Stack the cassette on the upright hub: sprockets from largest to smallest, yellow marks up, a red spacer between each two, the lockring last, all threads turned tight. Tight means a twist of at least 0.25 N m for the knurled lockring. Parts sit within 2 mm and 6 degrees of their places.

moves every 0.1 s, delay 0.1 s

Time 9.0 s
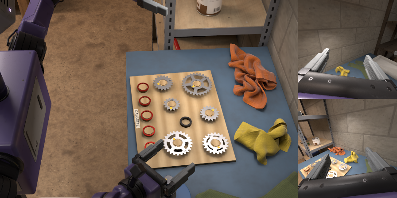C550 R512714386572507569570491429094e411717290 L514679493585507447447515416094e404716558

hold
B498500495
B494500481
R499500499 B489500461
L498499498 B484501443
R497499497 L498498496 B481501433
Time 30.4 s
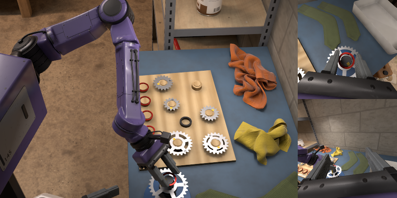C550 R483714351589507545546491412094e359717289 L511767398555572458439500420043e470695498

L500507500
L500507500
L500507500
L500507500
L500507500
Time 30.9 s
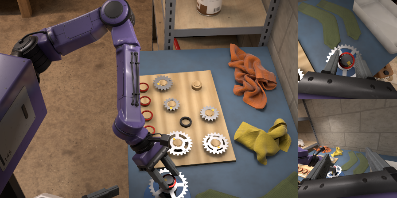C550 R483714351589507545546491412094e359717289 L511769398555572458439500421043e471696498

L500507500
L500507500
L500508500
L500508500
L500508500
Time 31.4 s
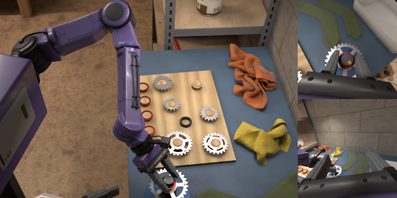C550 R483714351589507545546491412094e359717289 L511772398555572458439500421043e472698497

L500507500
L500507500
L500506500
hold
hold
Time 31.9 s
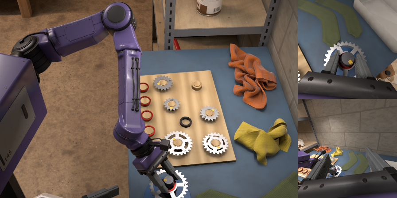C550 R483714351589507545546491412094e359717289 L511775398555572458439500421043e472699496

hold
L500501500500500500511
L500499500
L500493500
L500485500
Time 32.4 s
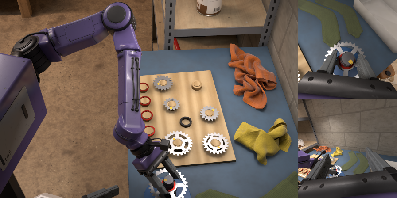C550 R483714351589507545546491412094e359717289 L511775398555572458439500421054e472700497

L500473500
L500465503
L502465515499501499500
L505471530499502498524
L508489546498502498500
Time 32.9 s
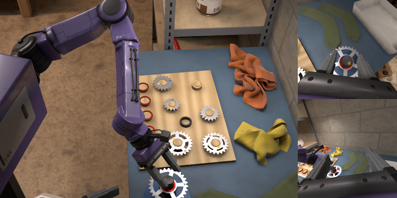C550 R483714351589507545546491412094e359717289 L511765400556571457439500421054e470695499

L509506556498503498500
L510519562498503498500
L510525563498503497500
L510527564498503497500
L509528563
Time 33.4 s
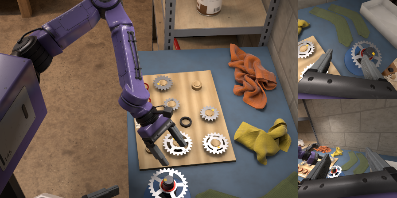C550 R483714351589507545546491412094e359717289 L515768421556568453436500423078e462700520

L508529560498502498500
L508532555498502498500
L506535543498502498500
L505537530499502498500
L503533517499502499500
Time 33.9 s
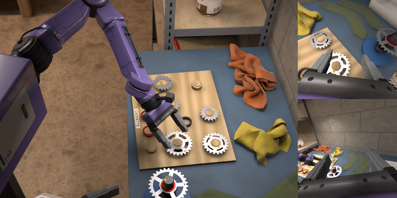C550 R483714351589507545546491412094e359717289 L518780443557565449434500425078e449711537

L501527508
L500517504
hold
hold
hold
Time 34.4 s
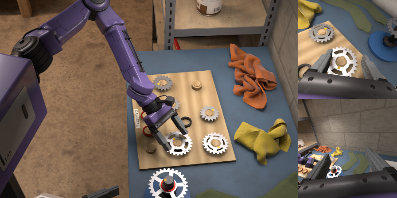C550 R483714351589507545546491412094e359717289 L518788446556564448432500426078e448715538

hold
L501506500
L501512500
L501516500
L500515500
L500510500
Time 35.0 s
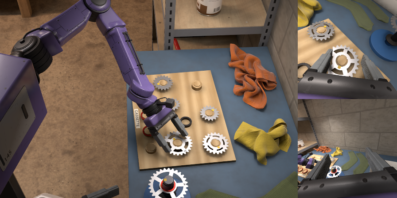C550 R483714351589507545546491412094e359717289 L519791446556564448432500426078e449716537

hold
hold
hold
hold
L500500500500500500460
L500500500500500500460
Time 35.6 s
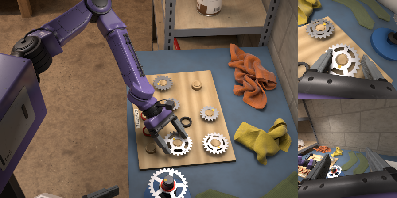C550 R483714351589507545546491412094e359717289 L519793446556564448432500426078e449717537

L500500500500500500460
L500500500500500500490
L500500500500500500490
L500500500500500500490
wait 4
L500494500500499500500
L501486499500497500500
L501474496500492500500
L500464492500487499500
L498456482500481499500
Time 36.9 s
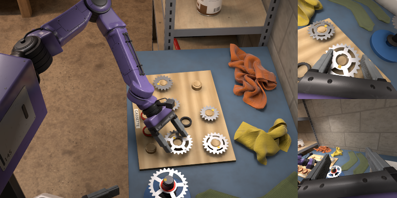C550 R483714351589507545546491412094e359717289 L519791446557564449434500425075e449716537

L497453471500477499500
L495453461500475500500
L494455454500474500500
L493458450500473500500
L492461448500473500500
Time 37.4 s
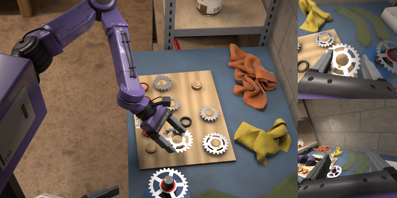C550 R483714351589507545546491412094e359717289 L518773435570564468458500409075e458708528

L491466446500473500500
L490471443500473499500
L489480441500473499500
L488488440500474500500
L489500444500476500500
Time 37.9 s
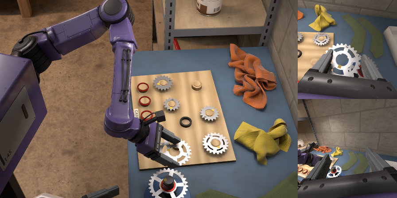C550 R483714351589507545546491412094e359717289 L515760414577564495493500400075e471695495

L490509452500479500500
L493517468500483500500
L495519482499488499500
L498514493
hold
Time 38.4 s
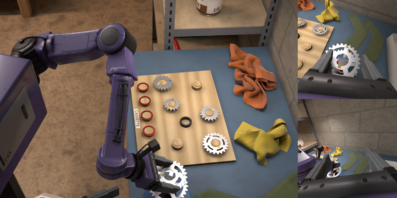C550 R483714351589507545546491412094e359717289 L512763397575564517521500402075e472696466

L500503500500499500500
hold
hold
hold
hold
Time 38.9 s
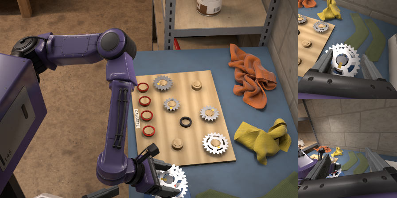C550 R483714351589507545546491412094e359717289 L512766397575564518524500403075e472697464

L500501501
L499502501
L499505501
L499506500
L500507500
L500507500
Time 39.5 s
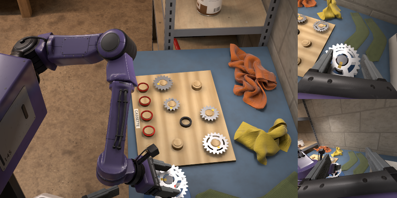C550 R483714351589507545546491412094e359717289 L512767397575564518524500403075e472698464

L500508500
L500508500
L500508500
L500507500
L499508500
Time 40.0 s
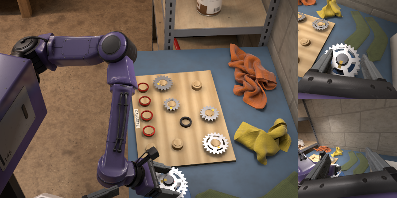C550 R483714351589507545546491412094e359717289 L512769397575564518524500403075e472700463

L499508500
L500508500
L500507500
L500507500
L500507500
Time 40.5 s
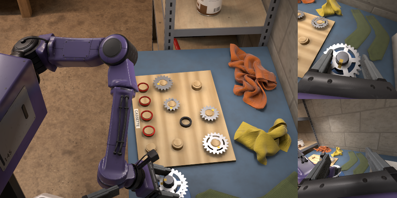C550 R483714351589507545546491412094e359717289 L512773397575564518524500403075e473702463

hold
hold
hold
L500501500500500500510
L500501500500500500503
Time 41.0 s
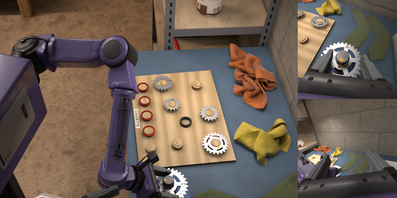C550 R483714351589507545546491412094e359717289 L512775397575564518524500403075e473703462

L500500500
L499493502
L500484501
L500471501
L499463504500499500500
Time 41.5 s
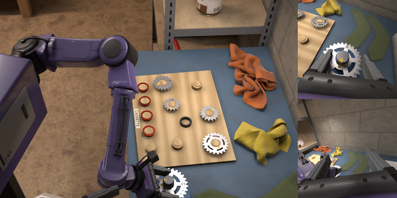C550 R483714351589507545546491412094e359717289 L512774397575564518524500403078e473702462

L496463519500497501500
L491472537500495502480
L488489555499494502500
L485505565499493503500
L484517571499492503500
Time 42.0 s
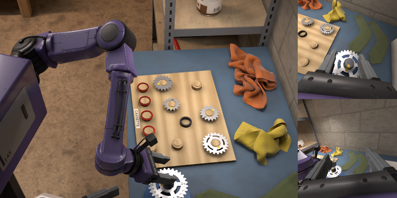C550 R483714351589507545546491412094e359717289 L510762403573565520527500404058e472694471

L483522572499492503500
L483523573499492503500
L483524573499492503500
L483524573500492503500
L483524573500492503500
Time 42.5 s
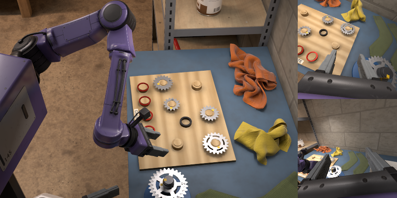C550 R483714351589507545546491412094e359717289 L504769432569568526536499407058e471694493

L483525570499492503500
L484528565499492503500
L487532553499493503500
L490536539500494503500
L494534523500495502500
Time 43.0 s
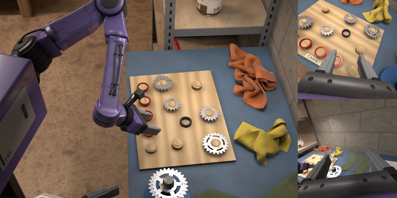C550 R483714351589507545546491412094e359717289 L498777456564570531545499410058e465698514

L497529511
L499518504
L499510501
hold
hold
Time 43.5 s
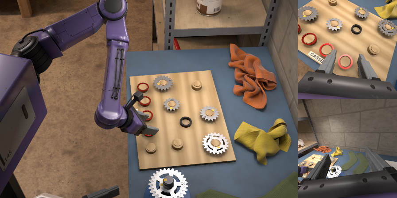C550 R483714351589507545546491412094e359717289 L496788464560572535549500413058e466703515

hold
hold
L500506501
L500512501
L500516501
L500515501
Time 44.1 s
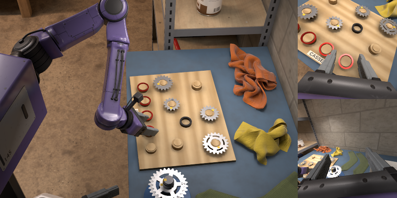C550 R483714351589507545546491412094e359717289 L496791464560572535549500413058e466704515

L500510500
hold
hold
hold
L500500500499500500460
L500500500499500500460
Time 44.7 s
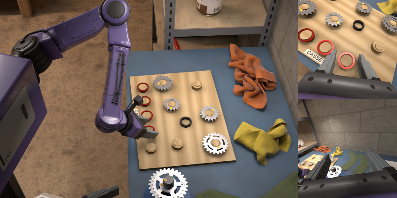C550 R483714351589507545546491412094e359717289 L496794464560572535549500413058e467706514

L500500500500500500460
L500500500500500500490
L500500500500500500490
L500500500500500500490
hold
hold
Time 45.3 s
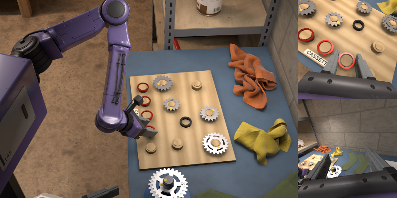C550 R483714351589507545546491412094e359717289 L496794464560572534549500413044e467706514

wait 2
L500494500
L500488499500502500500
L501477497500506500500
L502468492500512500500
L504461482500517500500
L506458472500521500500
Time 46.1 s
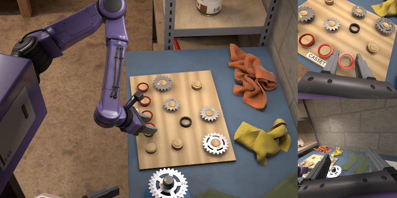C550 R483714351589507545546491412094e359717289 L497787463563572530543500410044e465704517

L509460461500523500500
L511463453500524499500
L512465449500525499500
L512467447500526500500
L512468446500526500500
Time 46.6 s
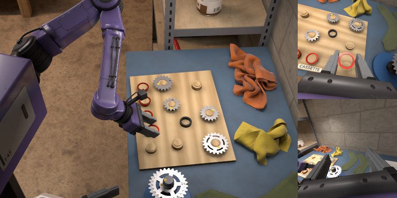C550 R483714351589507545546491412094e359717289 L500773447569572510514500401044e462697518

L512470445500526500500
L512473444499525500500
L513476442499525500500
L513481440499525500500
L512486439499526500500
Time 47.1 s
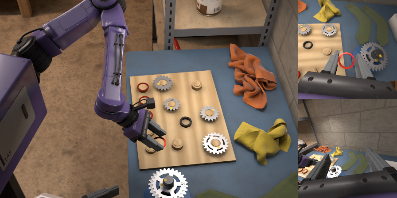C550 R483714351589507545546491412094e359717289 L504763428569572489484501401044e464694513

L512491439499526500500
L512497440499525500500
L511505447499523500500
L509513456500520500500
L506518471500516500500
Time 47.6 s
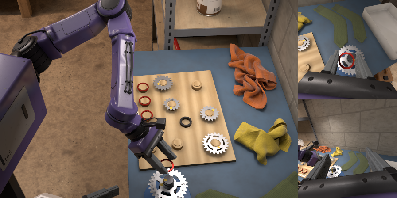C550 R483714351589507545546491412094e359717289 L509760404560572465450500413044e469695503

L503520484500511500500
L501515494499507500500
hold
L500504500
L500502500500500500500
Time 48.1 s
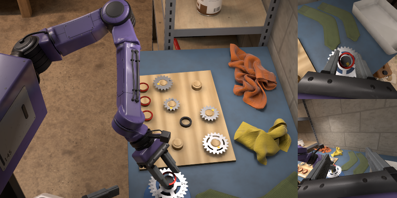C550 R483714351589507545546491412094e359717289 L511765398555572457439500421044e471699500

hold
hold
hold
L500501501
L500503501
L500505500
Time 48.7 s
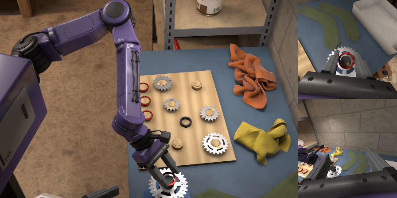C550 R483714351589507545546491412094e359717289 L511766398555572458439500421044e471700500

L500506500
L500507500
L500507500
L500507500
L500507500
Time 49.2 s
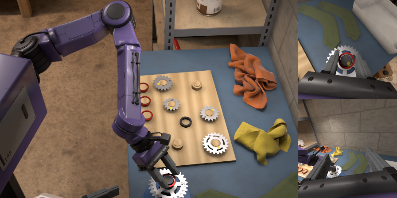C550 R483714351589507545546491412094e359717289 L511768398555572458439500421044e472701500

L500507500
L500507500
L500507500
L500507500
L500507500
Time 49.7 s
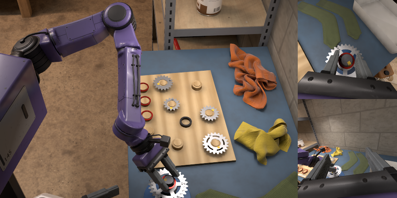C550 R483714351589507545546491412094e359717289 L511771398555572458439500421044e472702499

L500507500
L500507500
L500507500
hold
hold
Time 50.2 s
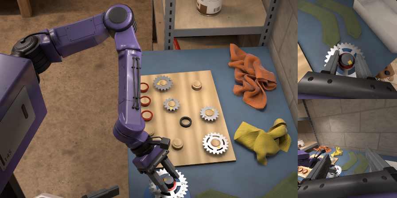C550 R483714351589507545546491412094e359717289 L511773398555572458439500421044e473703499

hold
L500501500
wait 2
L500500500500500500511
L500498500
L500492500
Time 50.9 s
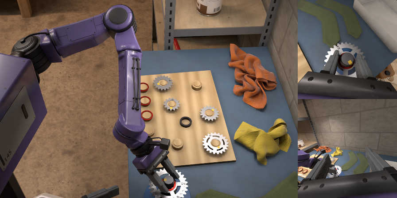C550 R483714351589507545546491412094e359717289 L511774398555572458439500420055e473704499

L500483500
L500474500500498500500
L501468502500496500500
L507467508500491500500
L515470517500485499539
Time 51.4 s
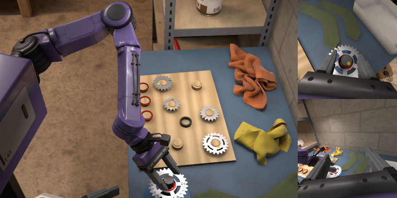C550 R483714351589507545546491412094e359717289 L511769398556572458440500420055e472701500

L523484528500479499500
L530497536500475499500
L534508541500474499500
L536513542500473499500
L536516543500473499500
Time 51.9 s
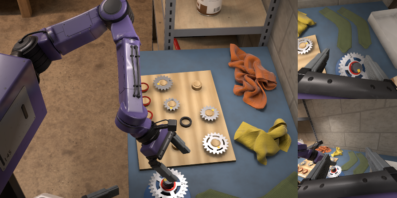C550 R483714351589507545546491412094e359717289 L519762408565571474462500407094e470697501

L535516543500473499500
L534516543500473499500
L534516543500473499500
L534517543500473499500
L534517543500473499500
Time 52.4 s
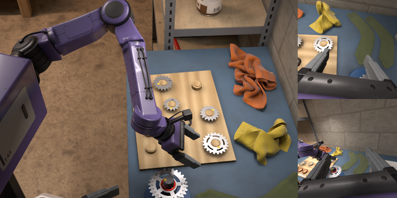C550 R483714351589507545546491412094e359717289 L533768424571570498497500400094e471699500

L534516543500474499500
L533516542500474499500
L533518542500474499500
L531521540500473499500
L526527533501474499500
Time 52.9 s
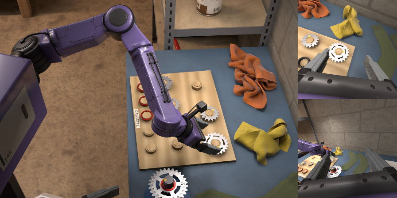C550 R483714351589507545546491412094e359717289 L546774441568570523532500405094e473703497

L519533526501476499500
L511532516501482500500
L506528509500487500500
L502518504
hold
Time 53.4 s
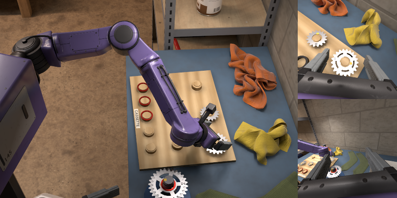C550 R483714351589507545546491412094e359717289 L553786450558569542558500419094e476711488

hold
hold
hold
L500507500
L500513500
L500517500
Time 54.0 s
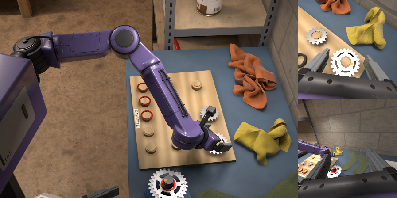C550 R483714351589507545546491412094e359717289 L554788451557569544561500421094e477713486

L500515500
L500510500
hold
hold
hold
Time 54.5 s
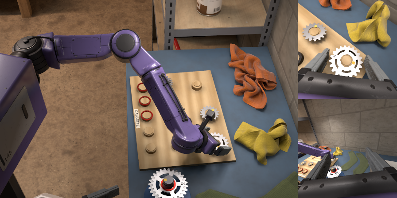C550 R483714351589507545546491412094e359717289 L554793451557569544561500421094e477716485

L500500500500500499460
L500500500500500499460
L500500500500500500460
L500500500500500500490
L500500500500500500490
L500500500500500500490
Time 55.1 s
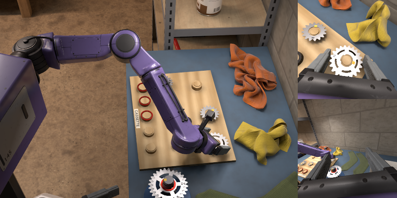C550 R483714351589507545546491412094e359717289 L554794451558569544561500421087e477716485

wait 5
L500495500500501500500
L500489499500502500500
L500480498500508500500
L498475497500514500500
L496470494500519500500
